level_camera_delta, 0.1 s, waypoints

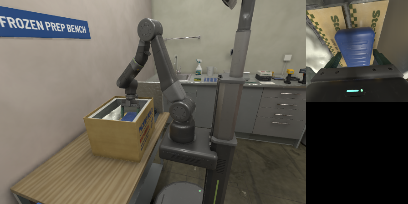R -182 452 859, -9 94 -33, 97 0 -25, 100. Base. Camera 650, -2 38 93, 100 5 0

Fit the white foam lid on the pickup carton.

R500450500499500500500 B500500500
